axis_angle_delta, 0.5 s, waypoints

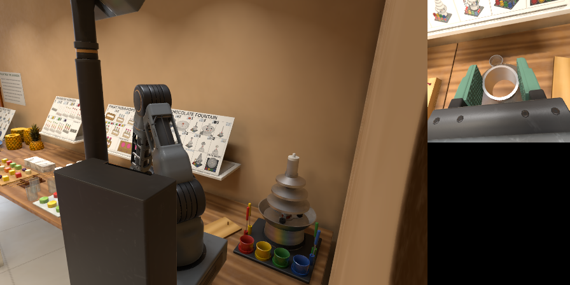R 403 284 252, 94 -4 -35, -5 -100 0, 50. Base. Camera -481 -359 727, 86 42 -28, 44 -90 4

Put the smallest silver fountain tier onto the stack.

position: 8.5 -15.6 10.6; rotation: -0.01 -0.01 -1.00 22.7; gripper: 4.0
base: 0.0 0.0 0.0
